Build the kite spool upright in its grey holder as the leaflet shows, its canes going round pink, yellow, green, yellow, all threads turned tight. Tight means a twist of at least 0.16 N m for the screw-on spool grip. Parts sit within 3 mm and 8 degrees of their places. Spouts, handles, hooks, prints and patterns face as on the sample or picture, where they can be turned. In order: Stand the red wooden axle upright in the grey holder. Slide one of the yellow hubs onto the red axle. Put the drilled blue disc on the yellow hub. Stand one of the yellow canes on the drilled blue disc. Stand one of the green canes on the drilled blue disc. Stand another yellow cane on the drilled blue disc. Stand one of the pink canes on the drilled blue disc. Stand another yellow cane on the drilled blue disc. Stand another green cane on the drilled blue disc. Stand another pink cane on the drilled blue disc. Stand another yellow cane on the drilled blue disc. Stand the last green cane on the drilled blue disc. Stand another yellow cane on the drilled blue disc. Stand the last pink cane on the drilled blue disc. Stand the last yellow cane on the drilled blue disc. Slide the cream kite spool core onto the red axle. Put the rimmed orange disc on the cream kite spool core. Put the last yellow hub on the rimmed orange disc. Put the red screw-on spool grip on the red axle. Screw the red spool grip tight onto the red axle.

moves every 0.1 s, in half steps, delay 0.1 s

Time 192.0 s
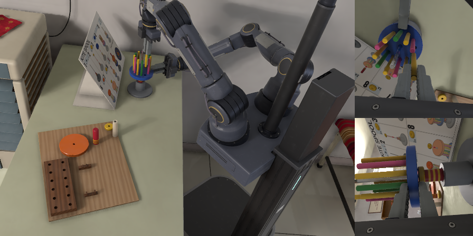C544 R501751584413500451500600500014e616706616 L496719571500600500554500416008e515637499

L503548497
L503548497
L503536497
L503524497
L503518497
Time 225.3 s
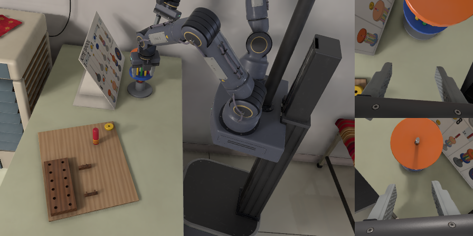C544 R508709594476594477418493556047e592622615 L493733545495596527594496533064e535630479

R544506487537484502500 L454568416483468492500
R542508488537486502500 L445566421483470492500
R542508488537486502500 L440566424484470493500
R542506488534486502500 L437566427486470495500
R535506490530488501500 L435566429486472495500
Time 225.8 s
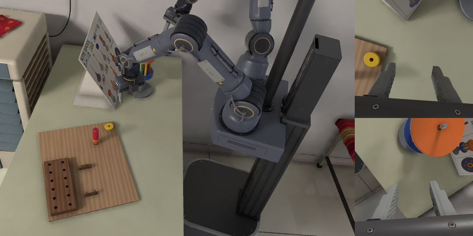C544 R518711590475597506411474539045e599617608 L479750524497599511581496559053e527638480

R525504491521490501500 L436564434486474495500
R521504493518492501500 L441556446489478494500
R518504496517492500500 L454542458491484497500
R513502496 L474522475494490500500
hold
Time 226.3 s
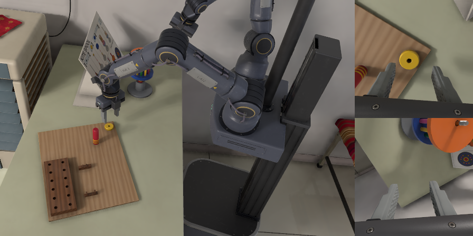C544 R524712589473594521409468525045e601616605 L464765509500600501568499573053e516652483

R503498500500500500500 L501498501500500500500
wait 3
R503500500
L501498501
R503502500
hold
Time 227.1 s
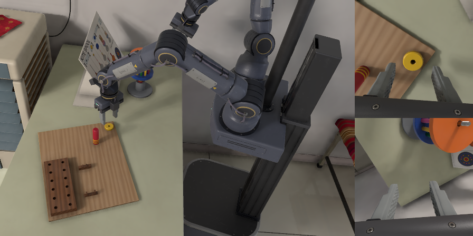C544 R524712588473594522409468525045e600616605 L464765509500600501567499574053e515653483

hold
R503498500
hold
L501510499
L503532497499500501500
L504548496
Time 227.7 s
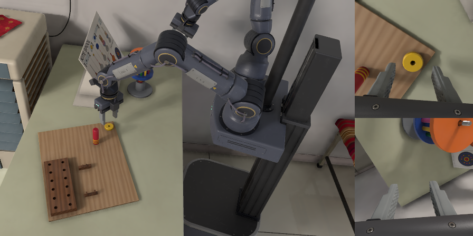C544 R525712588473594522409468525045e600616605 L463767509500600501567499574053e515654483

L503550497
L503538497
hold
hold
hold
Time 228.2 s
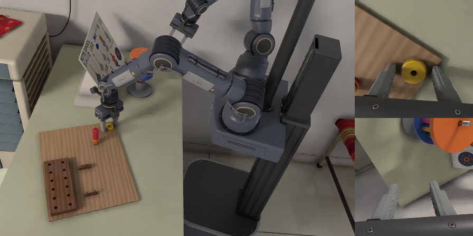C544 R525712588473594522409468525045e600616605 L464776509500600500567500574053e512660485

L501498501500500500479
hold
hold
hold
hold
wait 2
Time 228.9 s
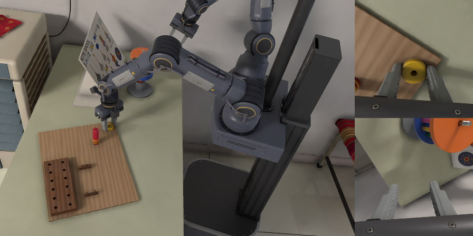C544 R525712588473594522409468525045e600616605 L464776509500600500567500574036e512660485

hold
L501498499500500500493
L501498499500500500504
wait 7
R507502496507498501500
R513504493516494501500
R515506490521492501500
R515506490521492501500
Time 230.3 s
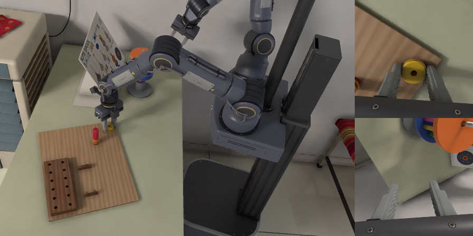C544 R526713588472592527408466520045e600615604 L464776509500600500567500574036e512660485

R515512490525490503500
R517518488533488504500 L501494501
R513522487537486502500 L501474501
R507524484537484502500 L503448506500498500500
R503528486537484502500 L510426521500492500500
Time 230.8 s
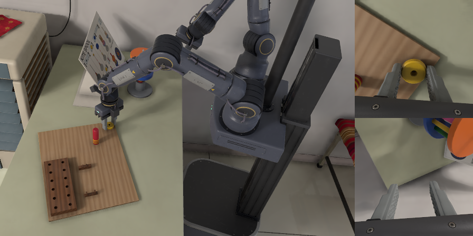C544 R529717584466581548408461501045e592616597 L464773509500600500567500574036e513659485

R500530486537484502500 L517420539500488500500
R494534486537484502500 L522420555500482500500
R487536485534486502500 L525422563500478500500
R480542483537486502500 L528420572500476500500
R476544485537484502500 L528422575500474500500
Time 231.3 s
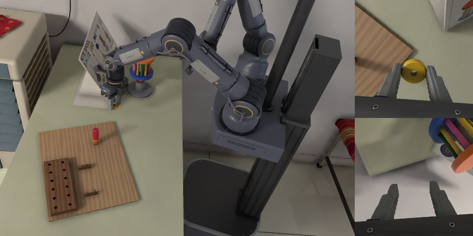C544 R527726581457562566410463476045e574621579 L468753521499600500556500583036e520646489

R469546483537484502500 L526428573500474500500
R466548483534484502500 L528434575500474500500
R462552482534484502500 L529436576500474500500
R462552482535484504500 L531442577500474500500
R457554481537484502500 L529446579500474500500
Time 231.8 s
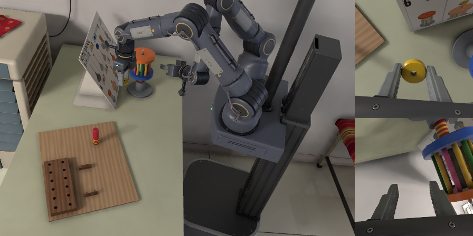C544 R517739576446537575416474453045e557640555 L475735540499600500535500594036e529637499

R457554481537484502500 L529450579500474500500
R459552482535486501500 L529454576500474500500
R457552481535484501500 L529456576500474500500
R452552486535484504500 L529458579500474500500
R446548495533484504500 L528462575500474500500
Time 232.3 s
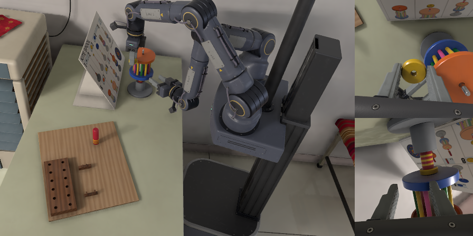C544 R506753571435511575424491436045e550666536 L482723561499600499511501599036e536635510

R448534513521490501500 L525466566500476500500
R456516527511494500500 L522474555501482501500
R473504524 L515484534501490501500
hold
R500498500
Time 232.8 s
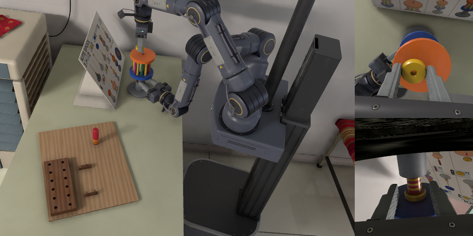C544 R495760575430499572428500430045e547683533 L487716574499600500495500600036e540636519

L501498499501500499500
hold
L500498500500500500500
hold
L503500500
hold
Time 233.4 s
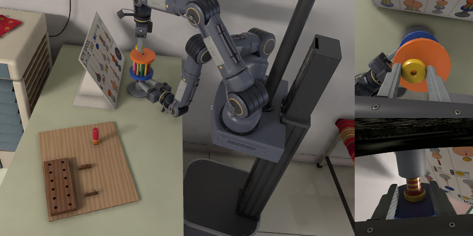C544 R495760575430500571429500430045e547682533 L487716574500600500495500600036e539637519

L503498500
R500498500
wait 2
R503498500
hold
L509500508
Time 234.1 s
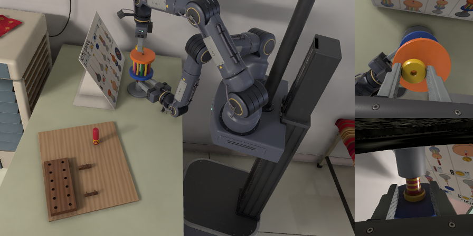C544 R494760575430500572428500430045e547682534 L487716574500600500495500600036e539637519

L520504520
L524510527
L520516520
L509518508
L504518501
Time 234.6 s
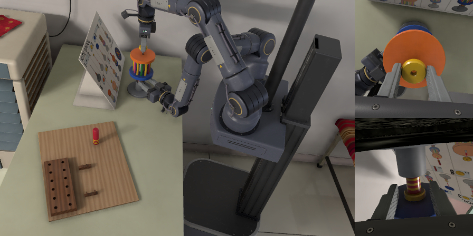C544 R495760575430500572428500430045e547682533 L491719578500600500495500600036e541637522

L503514500
hold
hold
hold
L501508499
L501516499
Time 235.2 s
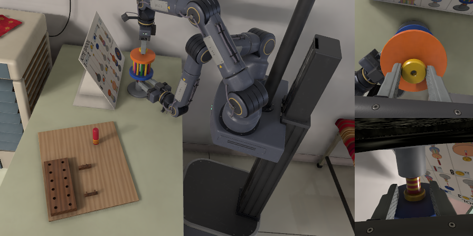C544 R495760575430500572428500430045e547682533 L491721579500600500495500600036e540638522

L500522500
L501518501
L503512500
hold
hold
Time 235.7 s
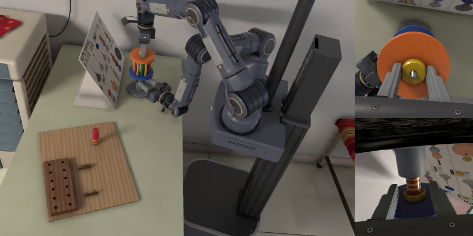C544 R495760575430500572428500430045e547682533 L491726579500600500495500600036e539639523

hold
L501500499500500500517
hold
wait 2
L501498501
hold
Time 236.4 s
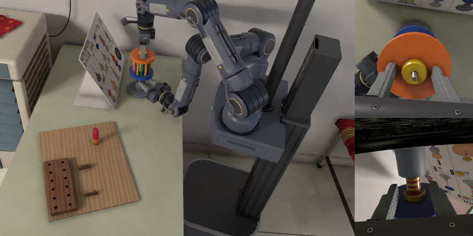C544 R495760575430500572428500430045e547682533 L491726578500600500495500600053e539639523

L503484500
L503458500
L497442489500496500486
L490446468500492500500
L478472439500484500500
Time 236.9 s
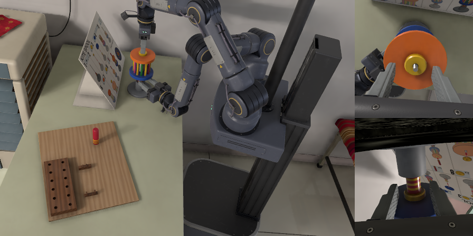C544 R495760575430500572428500430045e547682533 L490717576500600500493500600053e541636520

L469506417500480500500
L465532404500476500500
L463540403500476500500
L465538404500476500500
L465538404500474500500
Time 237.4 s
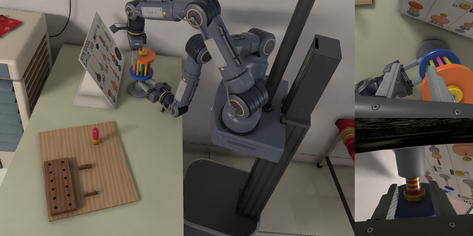C544 R494760575430500571429500430045e547682533 L481722555500600500475500597039e538633510

L462540401499474499500
L462538404500476500500
L465538404499476501500
L465538401499474501500
L465538407500476500500
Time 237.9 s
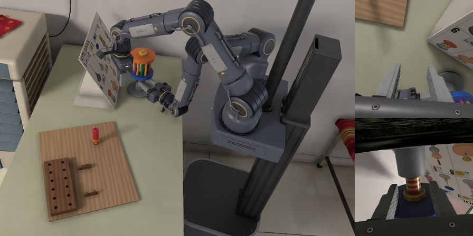C544 R495760575430500571429500430045e547682533 L471733529500600500453500588039e533634500

L465538407500476500500
L463538406499476501500e468526461
L465538404499476501500
L463538403500476500500
L463536406500476500500
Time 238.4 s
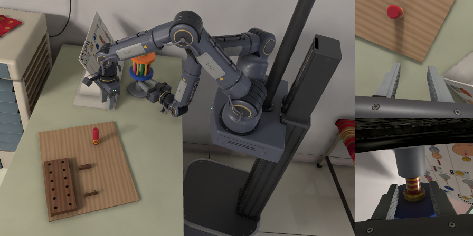C544 R495760575430500571429500430045e547682533 L461743504500600500435500576039e525640490

L468534416500478500500
L474528430499480501500
L484518454499488501500
L493506479
hold
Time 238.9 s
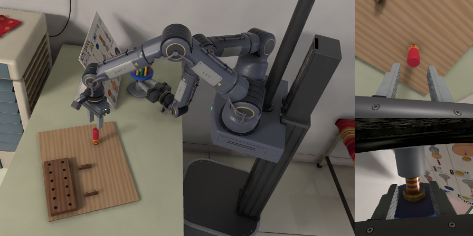C544 R494760575430500571429500430045e547682533 L454751486500600500424500565039e519647483

L503498503500500500500
hold
R494498509 L503510503
R483498523 L504528504
R482500527 L506544506500498500500
R490500516 L504548504
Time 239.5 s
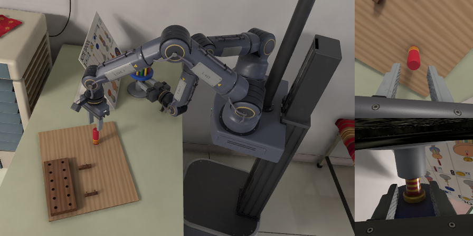C544 R492760577430500572428500430045e545682535 L454755486500600500424500564039e517651483

R492498511 L504546501
R483498523 L503546500
R481500526500502500500 L501536501
R490500516
hold
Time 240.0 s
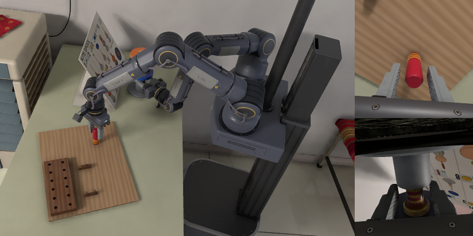C544 R488760582431500572428500431045e544683538 L454766486501600500423500564039e514656484

hold
R501498501500500500460 L503498503500500500461
R501498501500500500460 L501498501
R501498501500500500460
hold
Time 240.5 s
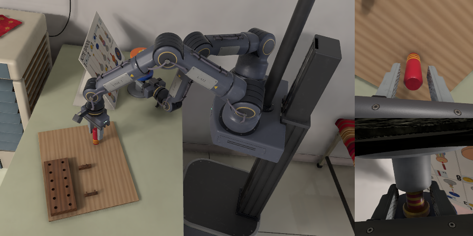C544 R488760582431500572428500431045e544683538 L454766486501600500423500564034e514656484

R503498500500500500460
R503498500499500501470
hold
hold
hold
R503500503500500500500
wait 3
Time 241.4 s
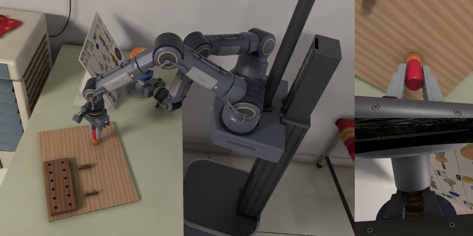C544 R488760582431500572428500431022e544683538 L454766486501600500423500564022e514656484

hold
L504470504
L507440513499496501500
L516422532500488503500
L525422555500480500500
L532424573500474500500
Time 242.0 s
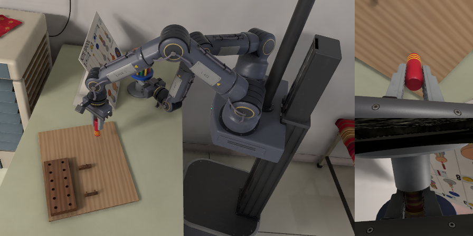C544 R488760582431500572428500431022e544683538 L456755491499600500420499559022e518649485

L536430586500472500500
L539432591500470500500
L541434593501468499500
L538434590501468499500
L538434590500468500500
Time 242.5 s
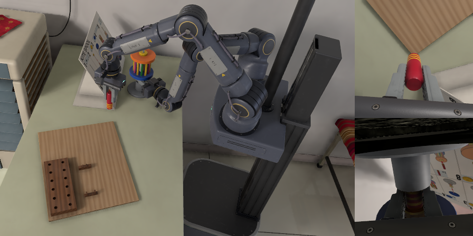C544 R488760582431500572428500431022e544683538 L465737513500600501407499536022e529637496

L538432593500468500500
L539434591500468500500
L539434591500468500500
L538434590500468500500
L538434590500468500500
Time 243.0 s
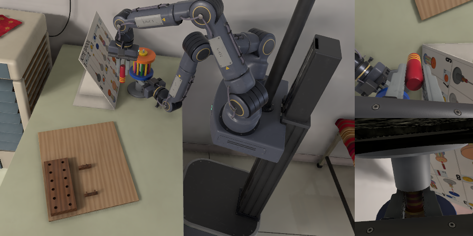C544 R488760582431500572428500431022e544683538 L475720536499600501400499508022e541630507

L539436589500468500500
L541442593500470500500
L538456590500476500500
L536474586501484499500
L536492583501492499500
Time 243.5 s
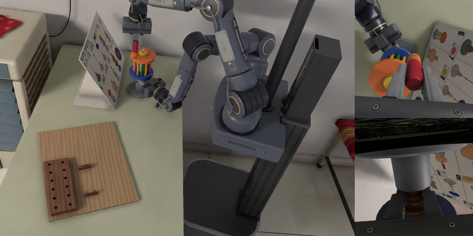C544 R488760582431500572428500431022e544683538 L485705562499600501402499482022e550630520

L531504575
L526506562
L517504537
L509500514
L501498501500500500500
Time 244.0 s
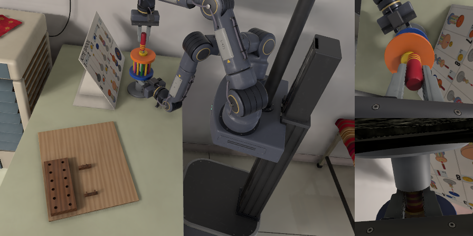C544 R488760582430500572428500430022e544683538 L490706575500600501402500480022e551633527

hold
hold
L506504514
L510508527
L512514525
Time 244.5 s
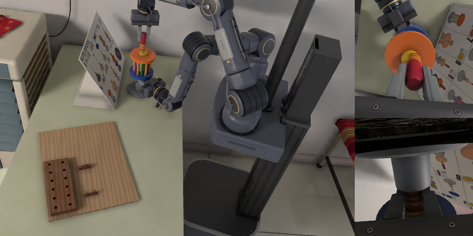C544 R488760582431500572428500431022e544683538 L490707576500600501402500480022e551634527

L506514511
L503516503
L501514501
L501510501
hold
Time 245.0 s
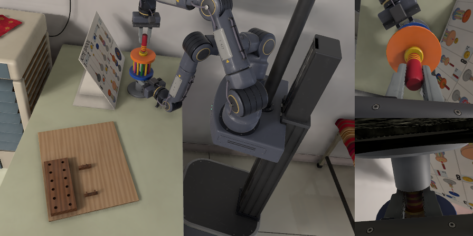C544 R488760582430500572428500430022e544683538 L491711579500600501402500480022e551636530

hold
hold
L501502499
L501506499500506500500
L503506500500542500500
L503504500500582500500
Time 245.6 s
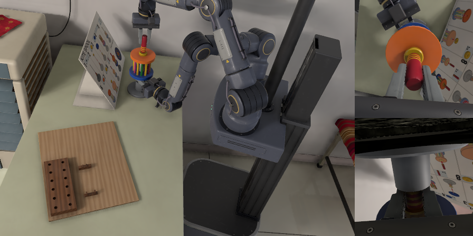C544 R488760582430500572428500430022e544683538 L491712579500600501402500482022e551636530

L503504500500606500500
L503504500500608500500
L503504500500608500500
L500504500500610500500
L500502500500610500500
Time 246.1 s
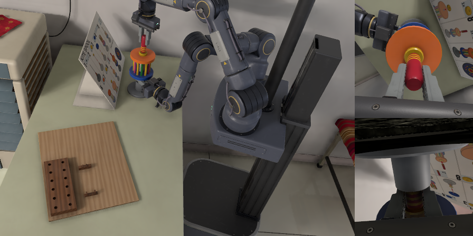C544 R488760582430500572428500430022e544683538 L491712579500600500428500570022e545636525

L500502500501608501500
L503502500500610503500
L501502501501608501500
L501502501501610501500
L501502501501610501500
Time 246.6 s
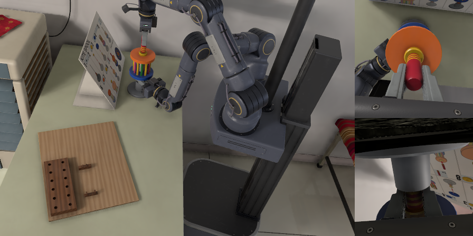C544 R488760582430500572428500430022e544683538 L491712579501600500508500600022e542636521

L501504501501610501500
L500504503501608501500
L500502503501608501500
L501502504501608501500
L503502503503608500500
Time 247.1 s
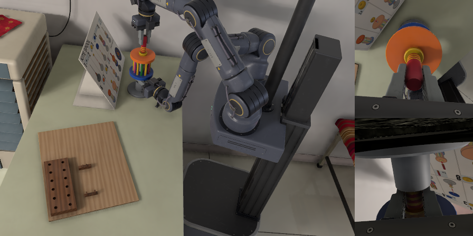C544 R488760582431500572428500431022e544683538 L491712579500600499587500550022e537638517

L503502503503610500500
L503502503503610500500
L503502503503608500500
L503502503503610500500
L503502503503608500500
